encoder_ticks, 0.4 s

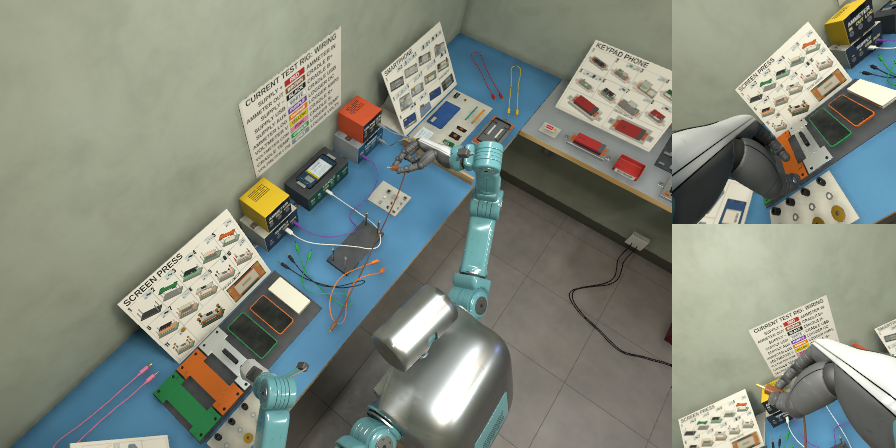R joints 161 56 -57 85 -86 97 -85, 473 -286 533, 46 78 -42, 86 -51 0, 1, tips 16 35 124, 16 57 126, 6 45 62. L joints 151 72 -81 122 -83 100 -125, 470 309 224, 0 -4 -100, -100 -6 0, 11, tips 15 -28 124, 15 -66 125, 6 -44 74. Torso joints 87. Base. Camera 120 415 1474, 34 -41 -85, -78 -62 -1
3880,2680,1399,3011,1069,3154,1081,1,16,35,124,16,57,126,6,45,62,3772,2869,1123,3438,1102,3184,624,11,15,-28,124,15,-66,125,6,-44,74,87,0,0,2048

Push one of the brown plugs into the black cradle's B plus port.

3880,2679,1399,3010,1069,3154,1080,0,17,43,122,17,49,122,6,45,62,3772,2869,1123,3438,1102,3184,624,11,14,-28,124,15,-65,125,6,-43,74,87,0,0,2048
